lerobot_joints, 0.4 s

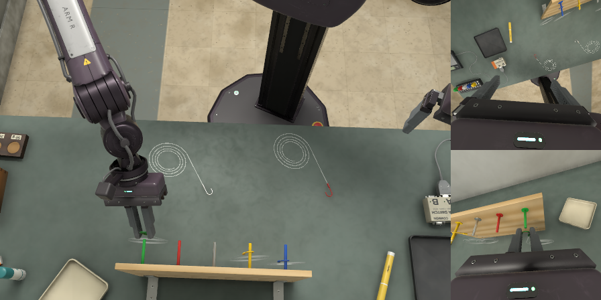R joints 94 39 -111 93 -27 -12 121, 653 -69 210, 59 41 -70, 39 -90 -20, 16. L joints 7 141 15 117 -80 55 126, 359 336 468, 0 0 -100, 0 -100 0, 110. Torso joints 794. Camera 700 132 1028, -31 -15 -94, -43 90 0
{"right_j1.pos": 93.6, "right_j2.pos": 38.9, "right_j3.pos": -111.1, "right_j4.pos": 92.6, "right_j5.pos": -26.9, "right_j6.pos": -12.1, "right_j7.pos": 120.6, "right_grip.pos": 14, "left_j1.pos": 7.0, "left_j2.pos": 141.5, "left_j3.pos": 15.1, "left_j4.pos": 116.8, "left_j5.pos": -79.7, "left_j6.pos": 54.9, "left_j7.pos": 126.1, "left_grip.pos": 100, "t1.pos": 794.5}

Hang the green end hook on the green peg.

{"right_j1.pos": 92.8, "right_j2.pos": 36.5, "right_j3.pos": -110.5, "right_j4.pos": 88.8, "right_j5.pos": -27.0, "right_j6.pos": -10.8, "right_j7.pos": 120.3, "right_grip.pos": 0, "left_j1.pos": 6.8, "left_j2.pos": 141.5, "left_j3.pos": 15.1, "left_j4.pos": 116.6, "left_j5.pos": -79.7, "left_j6.pos": 54.9, "left_j7.pos": 126.1, "left_grip.pos": 100, "t1.pos": 794.5}
